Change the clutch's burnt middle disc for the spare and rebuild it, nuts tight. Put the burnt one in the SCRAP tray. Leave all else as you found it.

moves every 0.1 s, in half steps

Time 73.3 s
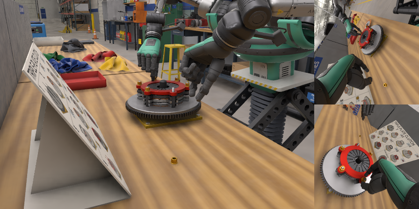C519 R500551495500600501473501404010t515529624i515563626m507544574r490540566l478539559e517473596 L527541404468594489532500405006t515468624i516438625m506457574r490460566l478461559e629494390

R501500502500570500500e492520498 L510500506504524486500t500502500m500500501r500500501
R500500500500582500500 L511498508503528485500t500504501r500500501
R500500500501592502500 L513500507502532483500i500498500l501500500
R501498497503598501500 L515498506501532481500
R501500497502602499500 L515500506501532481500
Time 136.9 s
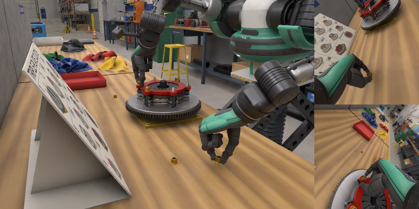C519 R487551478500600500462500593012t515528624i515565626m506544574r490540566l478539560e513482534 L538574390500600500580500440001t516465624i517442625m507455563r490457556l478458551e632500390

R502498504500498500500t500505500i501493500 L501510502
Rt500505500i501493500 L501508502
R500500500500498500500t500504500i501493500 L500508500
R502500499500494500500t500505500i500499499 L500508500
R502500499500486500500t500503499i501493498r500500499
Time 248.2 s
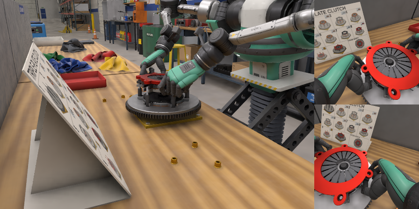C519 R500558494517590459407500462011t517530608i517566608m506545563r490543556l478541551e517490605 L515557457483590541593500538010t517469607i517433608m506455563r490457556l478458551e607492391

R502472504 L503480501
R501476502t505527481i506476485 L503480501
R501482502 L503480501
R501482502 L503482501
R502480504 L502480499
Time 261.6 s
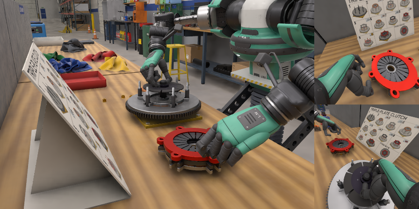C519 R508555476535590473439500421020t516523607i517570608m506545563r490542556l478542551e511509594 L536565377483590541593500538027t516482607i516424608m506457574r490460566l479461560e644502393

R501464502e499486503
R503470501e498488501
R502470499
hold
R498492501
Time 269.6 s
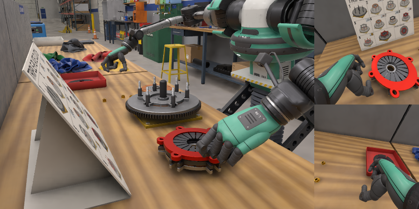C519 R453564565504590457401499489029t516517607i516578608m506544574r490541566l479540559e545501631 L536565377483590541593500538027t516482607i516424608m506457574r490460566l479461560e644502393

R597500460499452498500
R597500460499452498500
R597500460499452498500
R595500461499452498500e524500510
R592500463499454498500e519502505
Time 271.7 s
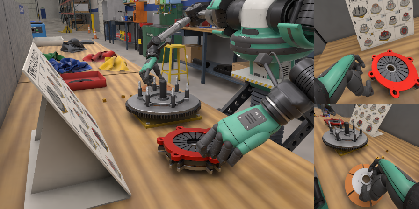C519 R501575545535590473439500421029t516517607i516578608m506544574r490541566l479539560e552500633 L536565377483590541593500538027t516482607i516424608m506457574r490460566l479461560e644502393

R500522500
R500512500
R501506502
hold
Rt499499500
Rt499503500i500497500
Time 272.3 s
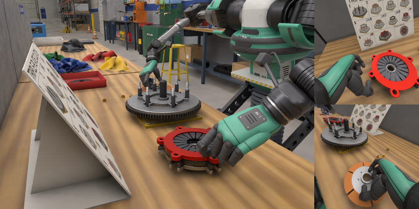C519 R501578545534590473439500421029t517517607i516577607m506544574r490541566l479539560e551500633 L536565377483590541593500538027t516482607i516424608m506457574r490460566l479461560e644502393

Rt500506500i501495500
R501504502t500505500
Rt500504500i501495500
Ri499500500
Rt499502500
Rt499502500
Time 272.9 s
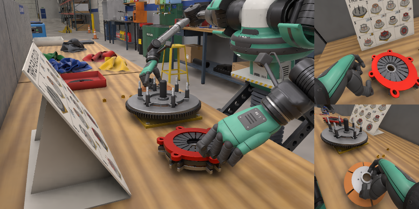C519 R501578545535590473439500421022t518522606i517573607m506544574r490541566l479539560e551500633 L536565377483590541593500538027t516482607i516424608m506457574r490460566l479461560e644502393

Rt499503500
Rt500504500
Rt499501500i500499500
Rt499505499i501494499m500500498r500500498l500501498
Rt500509497i502490497m500500497r500500497l501500497
Rt500511497i502489497m500500497l501501497
Rt500511497i502489497m500500497r500500497l501501497
Rm500500497r500500497
Ri501489496m500500497l500500498
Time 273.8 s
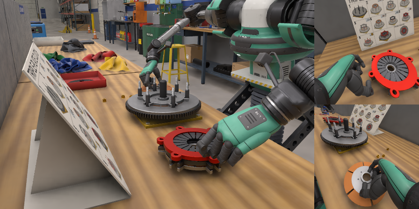C519 R501578545535590473439500421019t518524606i517572607m506544569r490541562l479540555e551500633 L536565377483590541593500538027t516482607i516424608m506457574r490460566l479461560e644502393

Rm500500497r500500497l500500498
hold
Rm500500497r500500497l500501498
hold
Rm500500497r500501498l500501498
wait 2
R500498500m500501499r499501499
R500494500
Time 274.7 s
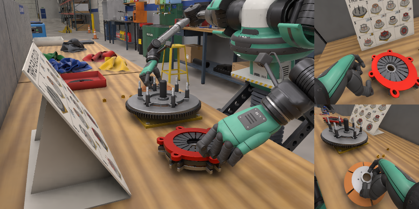C519 R501578545535590473439500421020t518524606i517572607m506544563r490542557l478541551e551500633 L536565377483590541593500538027t516482607i516424608m506457574r490460566l479461560e644502393

R500486500t500510497i501491497
R500476500t500508497i501492497r500501499
R502472499t501510497i502491497
R500472500t501511496i501490496
R500482500i502489496
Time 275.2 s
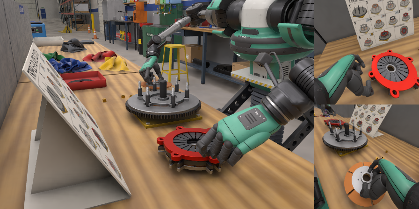C519 R501572545534590473439500421020t517524607i517572607m506545563r490543556l478541551e553500634 L536565377483590541593500538027t516482607i516424608m506457574r490460566l479461560e644502393

R500492500t502512496i502488496
hold
hold
R500480500
R500458500
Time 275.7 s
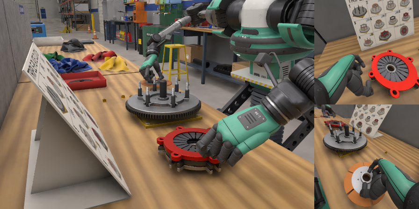C519 R501570545535590473439500421020t517524607i517571608m506545563r490543556l478541551e553499634 L536565377483590541593500538027t516482607i516424608m506457574r490460566l479461560e644502393

R500432500
R500416500
R500402496
R502402487e508502502
R504428454499500498500e477508492
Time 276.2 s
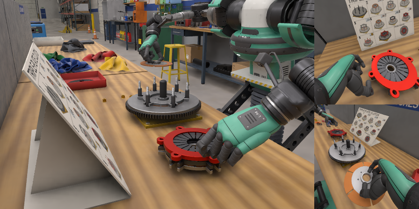C519 R501547543534590473439500421020t518524607i517571608m506545563r490543556l478541551e558498636 L536565377483590541593500538027t516482607i516424608m506457574r490460566l479461560e644502393

R507460421
R509484401
R509494397
R511498396
R512498397
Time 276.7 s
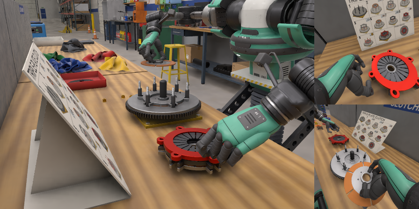C519 R504544517535590474439501421020t518524607i517571608m506545563r490543556l478541551e540501628 L536565377483590541593500538027t516482607i516424608m506457574r490460566l479461560e644502393

R512498397
R511498396e420510430
R509498397e424506425
R508498399e431504421
R509500408e441506423
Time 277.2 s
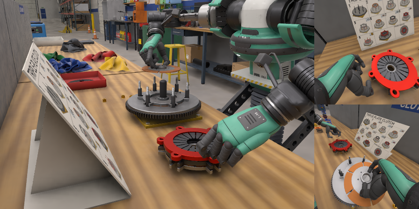C519 R507544490535590474439501421020t518524607i517571608m506545563r490543556l478541551e519504609 L536565377483590541593500538027t516482607i516424608m506457574r490460566l479461560e644502393

R507498418e454504429
R506504433e464504440
R505506447
R504516466500500500500
R502516483
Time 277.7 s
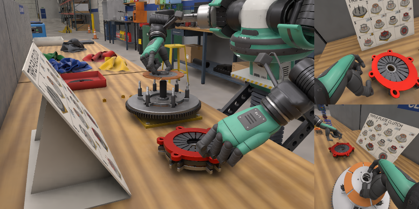C519 R508547476535590474439501421020t518524607i517571608m506545563r490543556l478541551e511505594 L536565377483590541593500538027t516482607i516424608m506457574r490460566l479461560e644503393

R500512496
R500504500
hold
hold
hold
R497500504
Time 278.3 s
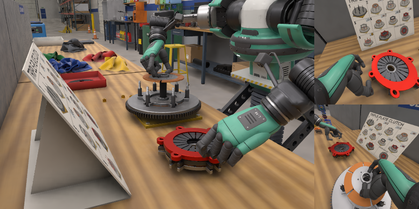C519 R508548475535590473439500421020t518524607i517571608m506545563r490543556l478541551e510506593 L536565377483590541593500538027t516482607i516424608m506457574r490460566l479461560e644503393

R497504506
R498508505
R501508502
R501508502
R501510502
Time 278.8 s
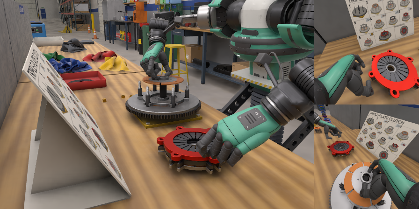C519 R508551476535590473439500421020t518524607i517571608m506545563r490543556l478541551e511507594 L536565377483590541593500538027t516482607i516424608m506457574r490460566l479461560e644503393

R500510500
R500508500
R500508500
R501510502
R501508502
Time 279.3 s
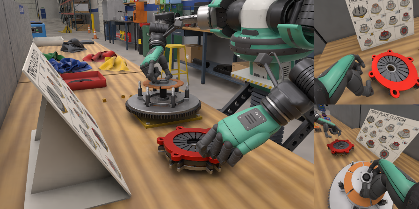C519 R508554476535590473439500421020t518524607i517571608m506545563r490543556l478541551e511508594 L536565377483590541593500538027t516482607i516424608m506457574r490460566l479461560e644503393

R501508502
R501510502
R501510502
R501510502
R501508502
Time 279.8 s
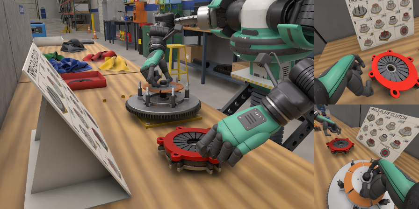C519 R508557476535590473439500421020t518524607i517571608m506545563r490543556l478541551e511509594 L536565377483590541593500538027t516482607i516424608m506457574r490460566l479461560e644503393

R501508502
R501508502
R501510502
R501510502
R501508502
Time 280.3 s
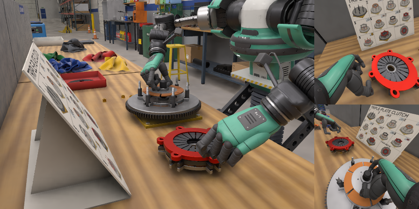C519 R508560476535590473439500421020t518524607i517571608m506545563r490543556l478541551e511511594 L536565377483590541593500538027t516482607i516424608m506457574r490460566l479461560e644503393

R501508502
R499508503
R499508503
R501508502
R501510502
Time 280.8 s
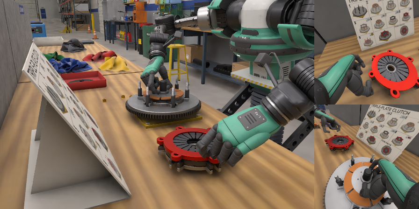C519 R508563476535590473439500421020t518524607i517572608m506545563r490543556l478541551e511512594 L536565377483590541593500538027t516482607i516424608m506457574r490460566l479461560e644503393

R501510502
R501508502
R501508502
R501508502
hold
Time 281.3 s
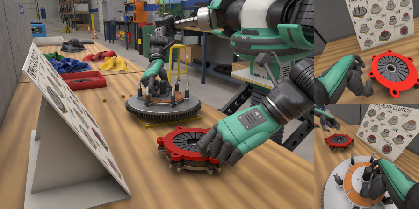C519 R508565476535590473439500421020t518524607i517572608m506545563r490543556l478541551e511513593 L536565377483590541593500538027t516482607i516424608m506457574r490460566l479461560e644503393

R501504502
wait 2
Rt501507498i501493498
Rt500501500i500499500
R501502502t500499500i500501500
Rt500498500i500502500
R500500500t500497500i500502500
R500496500t499497500i499503500
R500480500e498484501
R500460500t499498500m500500501r500500501l500500501
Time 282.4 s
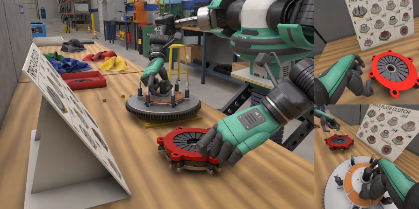C519 R508562476535590473439500421026t518520607i516576608m506545563r490543556l478541551e511512594 L536565377483590541593500538027t516482607i516424608m506457574r490460566l479461560e644503393

R500434500m500499505r500499502
R502418495500502500500t499499500m500498507r500498506l500498505
R507420467500508500500m500498508r500499504l500499503
R514440435500516500500m500500506l501497504
R518468408500524500500m500501504r500500502l501498503e470484409
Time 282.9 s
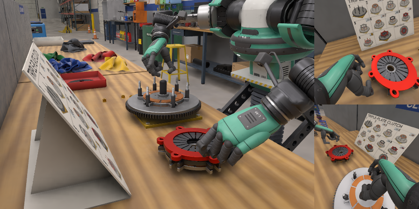C519 R510545467532590470432500426026t517519607i516576608m506543572r490541561l478539556e508506588 L536565377483590541593500538027t516482607i516424608m506457574r490460566l479461560e644502393

R519488394500530500500l501499503
R521498390500532500500r500500502
R523500389500532500500m500500501r500500502
R523500389500532500500r500500502l500501501e505498369
R521504390501532502500r500500502e518494371
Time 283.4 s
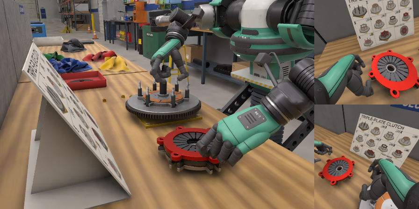C519 R515544437523590463414501448027t517519607i516576608m506544574r490541565l479539559e505505556 L536565377483590541593500538027t516482607i516424608m506457574r490460566l479461560e644503393

R519516398499530503500l500500501e527502380
R518534412498526501500r500499501e533514399
R512558448500516500500
R505570479
R499570498
